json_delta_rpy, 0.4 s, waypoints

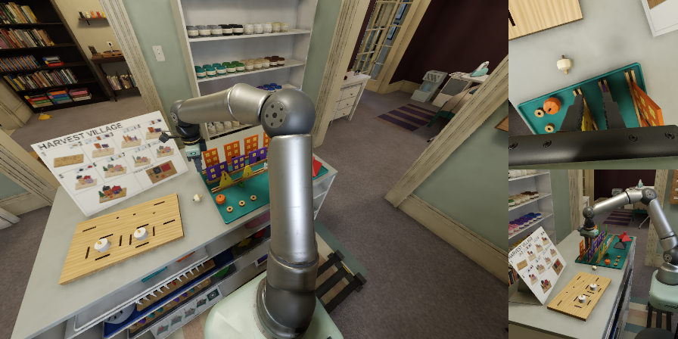R 553 54 137, 0 0 -100, 97 -24 0, 26. Base. Head -29 44. Camera 4 109 599, 63 -36 -69, -49 -87 0

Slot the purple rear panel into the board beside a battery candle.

{"arm": {"position": {"x": 17.7, "y": -67.4, "z": 4.0}, "rotation": {"roll": -0.2, "pitch": -0.4, "yaw": 14.2}}, "base": {"forward": 0.0, "left": 0.1, "turn_left": 0.0}}
